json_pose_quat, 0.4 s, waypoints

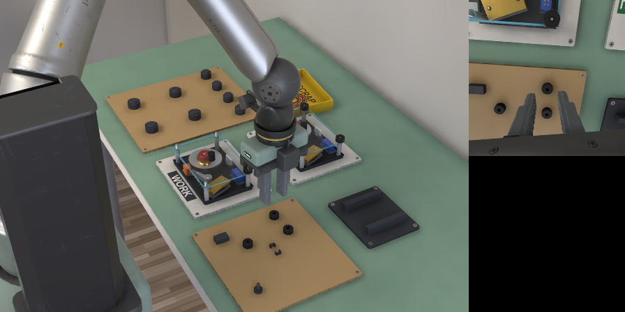R 44 -395 863, 0 0 -100, 15 -99 0, 27. Base. Camera -770 95 1657, 71 -36 -60, -46 -89 -2
{"arm": {"position": [0.044, -0.395, 0.863], "rotation": [0.002, -0.997, -0.076, 0.002], "gripper": 0.027}, "base": [0.000, 0.000, 0.000]}

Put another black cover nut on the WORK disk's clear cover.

{"arm": {"position": [0.039, -0.395, 0.845], "rotation": [0.002, -0.915, -0.405, 0.002]}}
